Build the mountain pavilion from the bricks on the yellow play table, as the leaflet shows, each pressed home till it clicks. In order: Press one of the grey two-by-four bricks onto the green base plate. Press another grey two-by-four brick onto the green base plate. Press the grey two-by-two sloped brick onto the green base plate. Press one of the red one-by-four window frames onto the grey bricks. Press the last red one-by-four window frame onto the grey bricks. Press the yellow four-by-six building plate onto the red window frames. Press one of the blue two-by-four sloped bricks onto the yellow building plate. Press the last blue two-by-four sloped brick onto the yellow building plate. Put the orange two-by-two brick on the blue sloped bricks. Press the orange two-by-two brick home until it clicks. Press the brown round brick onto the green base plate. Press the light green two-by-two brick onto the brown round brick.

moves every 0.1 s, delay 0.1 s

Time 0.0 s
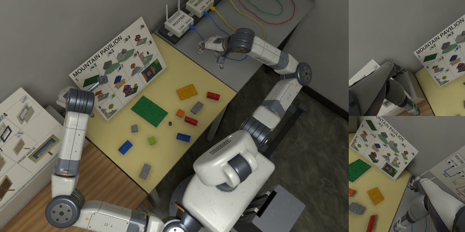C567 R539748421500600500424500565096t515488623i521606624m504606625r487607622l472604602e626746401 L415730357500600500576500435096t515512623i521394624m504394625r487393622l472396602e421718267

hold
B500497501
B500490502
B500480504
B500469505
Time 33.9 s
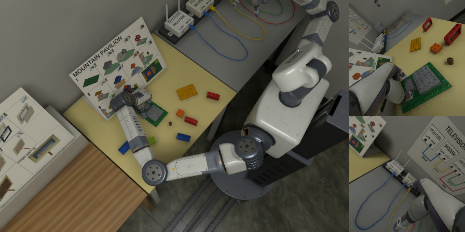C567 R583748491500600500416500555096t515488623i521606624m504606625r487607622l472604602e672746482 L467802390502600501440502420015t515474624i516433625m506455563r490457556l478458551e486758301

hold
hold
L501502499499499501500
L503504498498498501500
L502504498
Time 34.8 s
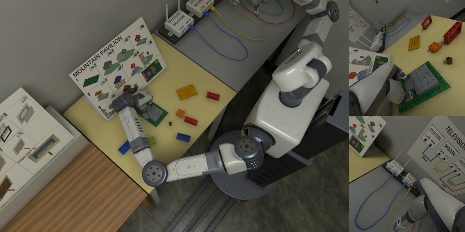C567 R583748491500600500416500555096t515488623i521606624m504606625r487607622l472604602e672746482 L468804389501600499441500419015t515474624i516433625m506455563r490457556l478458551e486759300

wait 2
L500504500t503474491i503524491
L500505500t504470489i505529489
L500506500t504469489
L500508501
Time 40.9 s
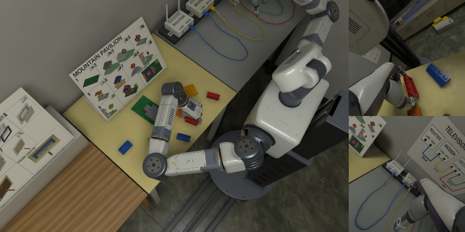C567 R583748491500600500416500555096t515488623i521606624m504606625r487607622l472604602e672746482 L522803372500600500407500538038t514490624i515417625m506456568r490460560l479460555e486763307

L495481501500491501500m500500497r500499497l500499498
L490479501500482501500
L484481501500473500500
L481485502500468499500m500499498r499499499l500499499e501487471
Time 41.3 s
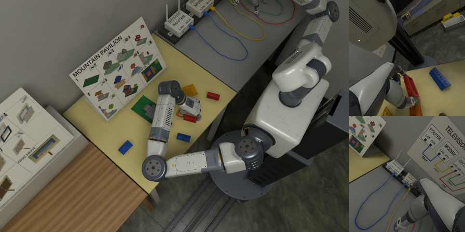C567 R583748491500600500416500555096t515488623i521606624m504606625r487607622l472604602e672746482 L519795373500600500402500521038t515490624i515417625m506456565r490459557l479459552e485759305

L480489502500465499500
L480491502500464500500
L480493502500465500500r500498499
L480494503500465500500
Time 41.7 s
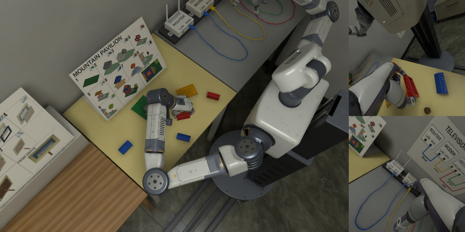C567 R583748491500600500416500555096t515488623i521606624m504606625r487607622l472604602e672746482 L512791374501600499403500476039t515490624i515417625m506455563r490458556l478458551e487755292

L480496503500465500500
L480496502501465500500
L480496502501465500500
L480497502500465500500e509490476
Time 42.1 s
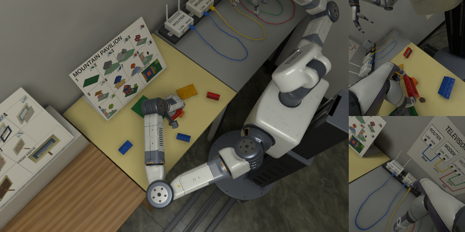C567 R583748491500600500416500555096t515488623i521606624m504606625r487607622l472604602e672746482 L502788375501600500432501426039t515490624i515417625m506455563r490457556l478458551e490753281

L480498502500465500500
L480499502500465501500
L480499502500465501500
L480499502500465500500
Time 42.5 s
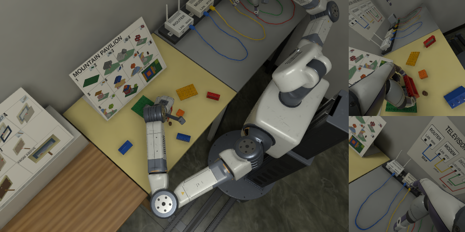C567 R583748491500600500416500555096t515488623i521606624m504606625r487607622l472604602e672746482 L494788375501600500471500404039t515490624i515417625m506455563r490457556l478458551e494749273

L480500502501465500500
L481501503501464500500
L481502503500464500500
L480503503500465500500
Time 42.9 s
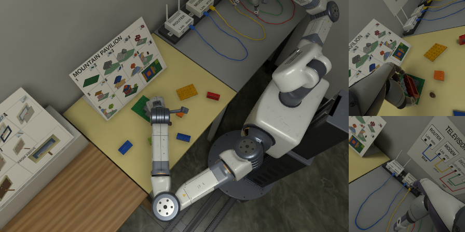C567 R583748491500600500416500555096t515488623i521606624m504606625r487607622l472604602e672746482 L485788376501600501529501404039t515490624i515417625m506455563r490457556l478458551e495748270

L481504503500467500500
L483506502500469500500e493503514
L485507501500473500500
L488508501500479501500
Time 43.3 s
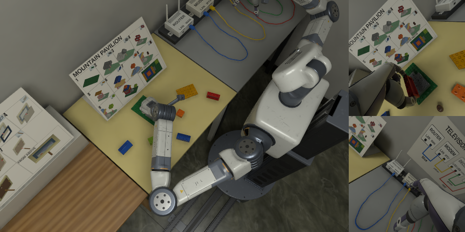C567 R583748491500600500416500555096t515488623i521606624m504606625r487607622l472604602e672746482 L477789377501600502569501428039t515490624i515417625m506455563r490457556l478458551e493750274

L493510501499486500500
L496511501499492500500
L498508501
L500504500
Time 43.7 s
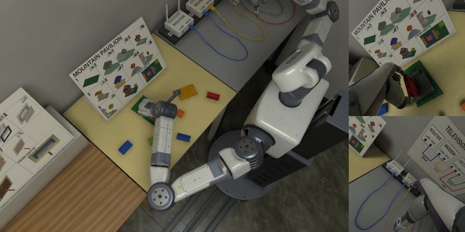C567 R583748491500600500416500555096t515488623i521606624m504606625r487607622l472604602e672746482 L474793377500600501581501441039t515490624i515417625m506455563r490457556l478458551e491752278

hold
hold
hold
L499501500500500501500
L498502499
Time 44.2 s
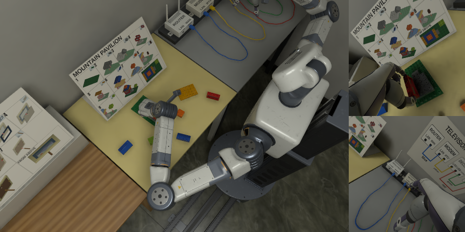C567 R583748491500600500416500555096t515488623i521606624m504606625r487607622l472604602e672746482 L474794377500600501581501441039t515490624i515417625m506455563r490457556l478458551e491753279

L498504499
L499504500
L500504500
L500503500
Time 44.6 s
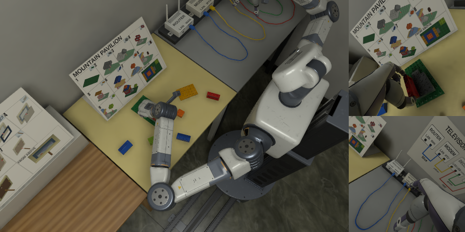C567 R583748491500600500416500555096t515488623i521606624m504606625r487607622l472604602e672746482 L473795377499600501581501441039t515490624i515417625m506455563r490457556l478458551e492753278

hold
L500501500
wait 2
L500502500t502469494i503530494
L500503500t502467493i503532493
L500505500
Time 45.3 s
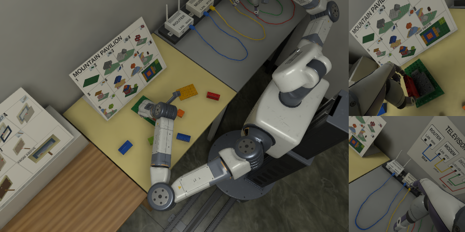C567 R583748491500600500416500555096t515488623i521606624m504606625r487607622l472604602e672746482 L473796377499600501581501441039t515490624i515418625m506455563r490457556l478458551e492753278

L500507500
L500510500
L500512500
hold
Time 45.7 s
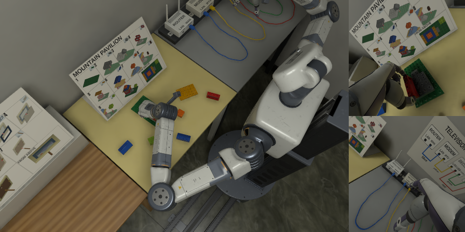C567 R583748491500600500416500555096t515488623i521606624m504606625r487607622l472604602e672746482 L473797377499600501581502441038t514489624i515417625m506455563r490457556l478458551e492754278

L500510500
hold
hold
L500505500t502475496i502525496
L500501500t501492500i501509500
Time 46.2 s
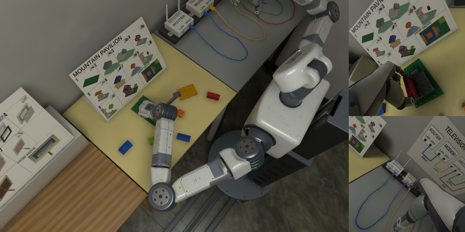C567 R584748491500600500416500555096t515488623i521606624m504606625r487607622l472604602e672746482 L473797377499600501581502441038t514490624i515418625m506455563r490457556l478458551e492754278

L500500500500500500500t500501500i500499500
Lt500503500i500497500
Lt500504500i500495500
Lt501508500i501492500m500501505r500502504l500501501
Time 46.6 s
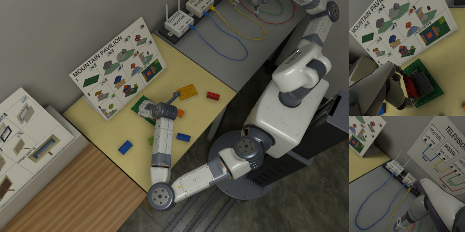C567 R583748491500600500416500555096t515488623i521606624m504606625r487607622l472604602e672746482 L473797377499600501581502441043t514493624i514415625m506455563r490457556l478458551e492754278

Lt501505500i501494500m500502507r500501503l501502505
L500499500t501502500i500498500m500501507r500502506l500501504
L500494500m500500506r500501504l500501503
L501488500i500501500r500500504l500500502
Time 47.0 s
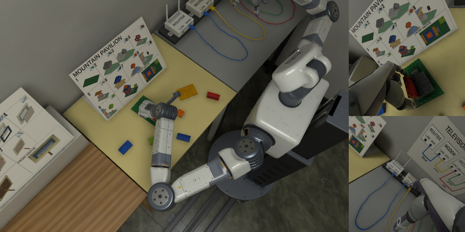C567 R583748491500600500416500555096t515488623i521606624m504606625r487607622l472604602e672746482 L473797377499600501581502441050t515498624i515409625m506457570r490459561l478460555e492754278

L504483502t500499500m500499503r500500502
L510481504500499500500t500503500i500496500r500500502l501500502
L524485509500497500500i500496500m500500501r500500502e493497517
L537489514500495500500r500500502l500500502e490500527
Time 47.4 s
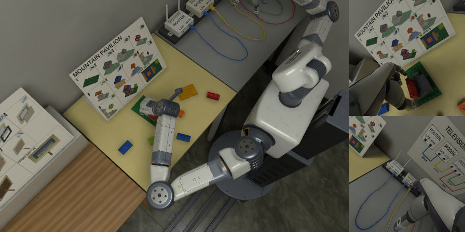C567 R583748491500600500416500555096t515488623i521606624m504606625r487607622l472604602e672746482 L477790378499600501582502442053t515499624i515407625m506456574r490459564l479460558e491752280

L548493518500494500500r500501501e487502538
L553496520499493499500r500501501e487507551
L555498521499493499500e490510562
L557500521499493499500l501501501e492503567
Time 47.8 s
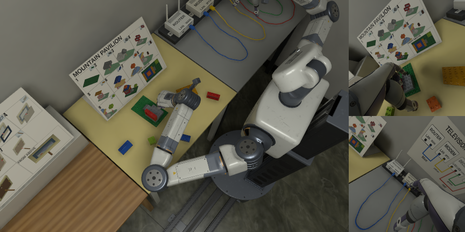C567 R583748491500600500416500555096t515488623i521606624m504606625r487607622l472604602e672746482 L497787386499600501587501450055t515501624i515406625m506457574r490460566l478460559e486753295

L556502520499493500500e495485571
L555503520499493500500e498470572
L556504521500493499500e507467576
L555506520500493499500e517469577
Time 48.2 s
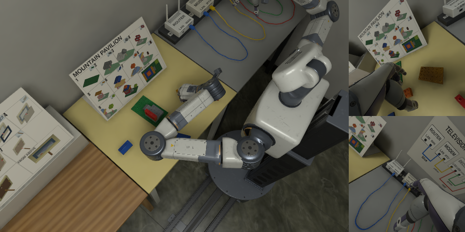C567 R583748491500600500416500555096t515488623i521606624m504606625r487607622l472604602e672746482 L520788395499600501591501459055t515501624i515406625m506457574r490460566l479461560e483749324

L552508519499493499500e523470573
L548510517499493499500e530470566
L540511514500495499500e529474551
L531511511500496499500e527479539
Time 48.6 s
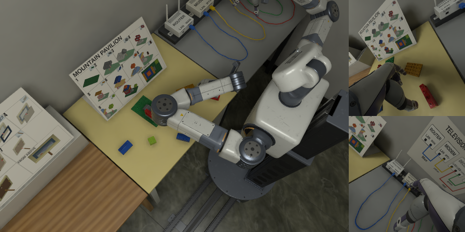C567 R583748491500600500416500555096t515488623i521606624m504606625r487607622l472604602e672746482 L541792403499600500595501469055t515501624i515406625m506457574r490460566l479461560e492736355

L521512507500497499500e520487526
L511510504e512493514
L505507502e505498506
L501503501
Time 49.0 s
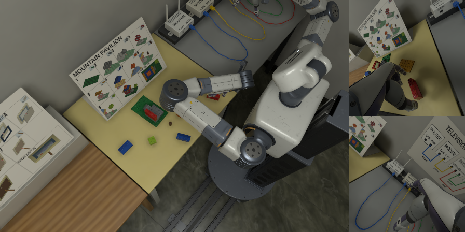C567 R583748491500600500416500555096t515488623i521606624m504606625r487607622l472604602e672746482 L549796406500600500596501472055t515501624i515406625m506457574r490460566l479461560e500730367

hold
hold
hold
L500506500
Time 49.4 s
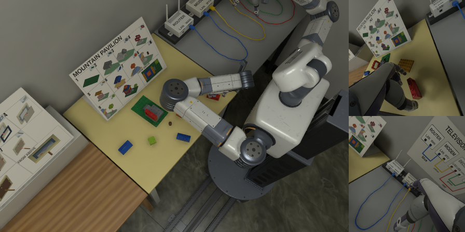C567 R583748491500600500416500555096t515488623i521606624m504606625r487607622l472604602e672746482 L549797406500600500596500472055t515501624i515406625m506457574r490460566l479461560e500729367

L500513499t500493500i500505500e499516500
L500515499
L500513499t500494500i500505500
L500507500t500494500i500505500
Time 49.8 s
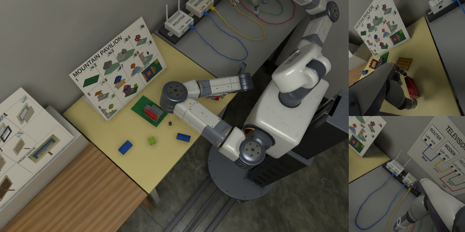C567 R583748491500600500416500555096t515488623i521606624m504606625r487607622l472604602e672746482 L549802406500600500596500472047t515495624i515410625m506457574r490460566l479461560e500734367

L501503500t500494500i500505500
Lt500495500i500505500
Lt500500501i500501500
Lt501492500i501509500m500500499r500500499l500499499
Lt501482499i501517499m500500497r500500497l500500497
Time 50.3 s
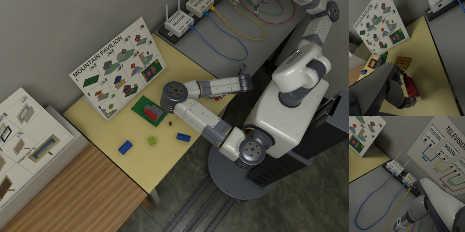C567 R583748491500600500416500555096t515488623i521606624m504606625r487607622l472604602e672746482 L549803406500600500596500472041t515491625i515414625m506457574r490460566l479461560e500735368

Lt502475496i502523497l501500497
Lm500500497r500500497l501500497
Lt501476496i502524497m500500497r500500497l501499497
Lm500500497r500500497
Lm500500497r500500497l500500498
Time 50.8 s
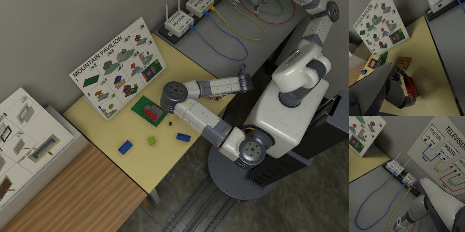C567 R583748491500600500416500555096t515488623i521606624m504606625r487607622l472604602e672746482 L549803406500600500596500472037t515488624i515416625m506456570r490460562l479461556e500735368

Lm500500497r500500497l500500498
hold
L499495500m500500497r500499498l500499498
L498488500500501500500
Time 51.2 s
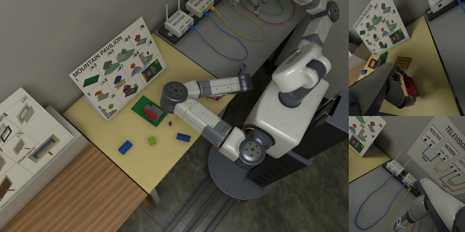C567 R583748491500600500416500555096t515488623i521606624m504606625r487607622l472604602e672746482 L549803406500600500596500472037t515488624i515416625m506456566r490460559l479460553e500735368

L489482497500502500500e494473489
L478479494500503500500m500499498r499499499l500499499e487464477
L463480490500505500500e477470458
L453483487500507500500e472479443
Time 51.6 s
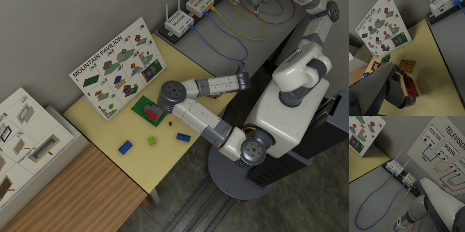C567 R583748491500600500416500555096t515488623i521606624m504606625r487607622l472604602e672746482 L546797405500600500595500470037t515488624i515416625m506456564r490459557l479459552e497726363

L446486486500508500500t502477496r500499499
L445489486500508500500
L446492485500508500500
L446494485500507500500e487505429
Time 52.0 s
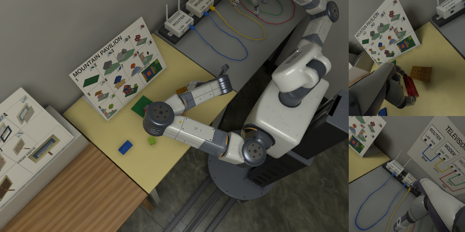C567 R583748491500600500416500555096t515488623i521606624m504606625r487607622l472604602e672746482 L523790399500600500591500459038t515488624i515416625m506455563r490458556l478458551e486719335

L445497485500507501500e493508433
L445499486500508501500e499506439
L448500487501508501500
L453502488501507500500
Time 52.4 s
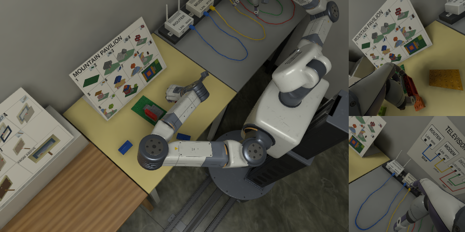C567 R583748491500600500416500555096t515488623i521606624m504606625r487607622l472604602e672746482 L500789392500600500586500449038t515488624i515416625m506455563r490458556l478458551e484721307

L460506489500505500500
L469509492500504500500
L481511495
L491511498500501501500
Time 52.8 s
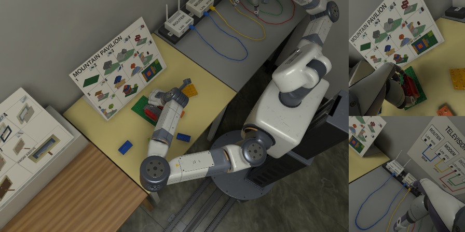C567 R583748491500600500416500555096t515488623i521606624m504606625r487607622l472604602e672746482 L483791387500600500581500442038t515488624i515416625m506455563r490458556l478458551e486725293

L498507499
L500503500
hold
hold
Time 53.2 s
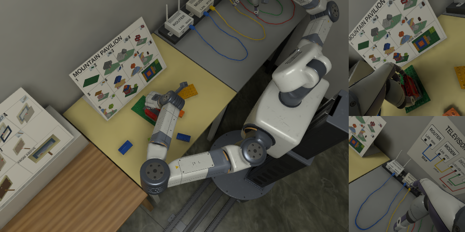C567 R583748491500600500416500555096t515488623i521606624m504606625r487607622l472604602e672746482 L481794387499600500581501441038t515488624i515416625m506455563r490458556l478458551e486727291

L500503500501500500500
L500505500
L500505500500500499500
L500504500
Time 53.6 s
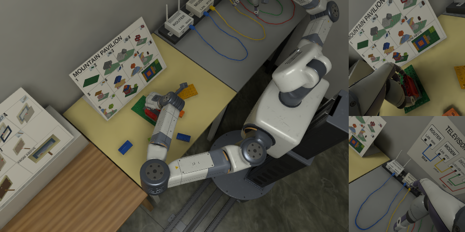C567 R583748491500600500416500555096t515488623i521606624m504606625r487607622l472604602e672746482 L481795387500600501581501441038t515488624i515416625m506455563r490458556l478458551e486728291

hold
hold
hold
L501502500
L502502500
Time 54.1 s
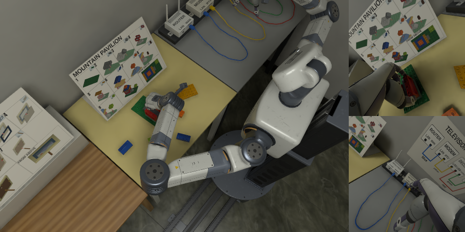C567 R583748491500600500416500555096t515488623i521606624m504606625r487607622l472604602e672746482 L481796387500600501581500441038t515488624i515416625m506455563r490458556l478458551e486728291

hold
L500501500
Le500497501
hold
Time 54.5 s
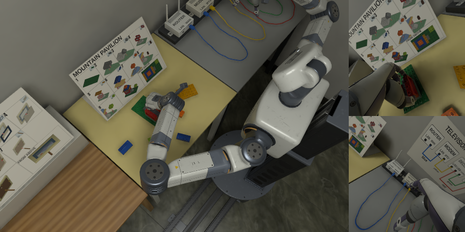C567 R583748491500600500416500555096t515488623i521606624m504606625r487607622l472604602e672746482 L481796387500600501581501441038t515488624i515416625m506455563r490458556l478458551e486728291

hold
hold
L499502500
L497502500
L498502499500501500500
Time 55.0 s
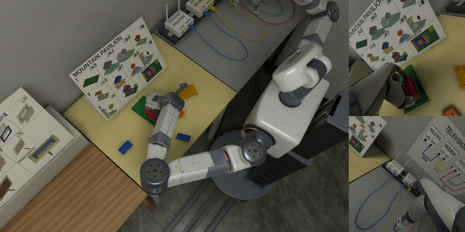C567 R583748491500600500416500555096t515488623i521606624m504606625r487607622l472604602e672746482 L481796387500600501581500441038t515488624i515416625m506455563r490458556l478458551e486727292

hold
L499501500500500500500
L500501500
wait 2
L499502500t502470494i503530494r500499500
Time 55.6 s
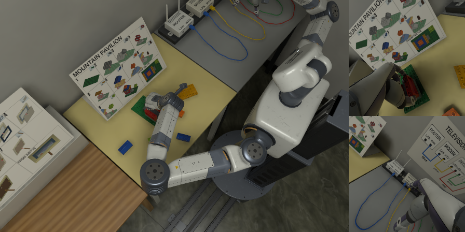C567 R583748491500600500416500555096t515488623i521606624m504606625r487607622l472604602e672746482 L481796387500600501580501440038t515488624i515416625m506455563r490458556l478458551e486728291

Lt501468494i503532494
L499504500
L500508500t502468493
L500510500
L500512500
